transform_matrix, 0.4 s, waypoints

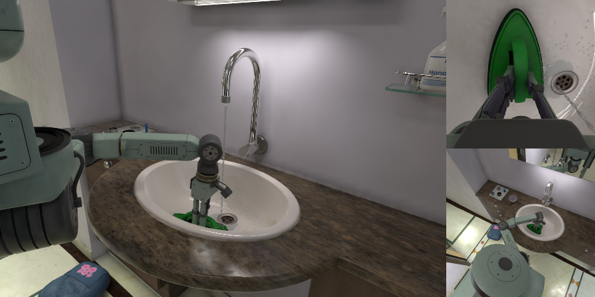R 676 88 741, -4 9 -100, 98 21 -2, 21. Base. Camera 138 -419 1269, 73 58 -36, 63 -77 4
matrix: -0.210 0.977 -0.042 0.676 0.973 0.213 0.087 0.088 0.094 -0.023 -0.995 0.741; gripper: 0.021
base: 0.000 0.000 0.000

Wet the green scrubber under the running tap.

matrix: -0.193 0.970 0.147 0.678 0.980 0.183 0.083 0.085 0.053 0.160 -0.986 0.760; gripper: 0.000
